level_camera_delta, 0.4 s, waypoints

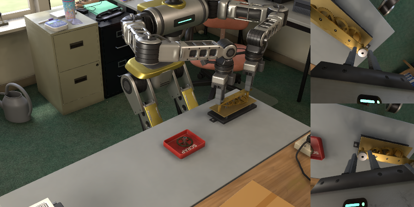R 252 762 1229, 0 100 0, 46 0 89, 33. L 385 762 1333, 0 100 0, 42 0 91, 33. Base. Camera 1634, 0 54 84, 100 0 0

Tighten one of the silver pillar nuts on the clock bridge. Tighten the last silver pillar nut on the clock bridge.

R500500500500397500500 L499499501500397500500 B500500500
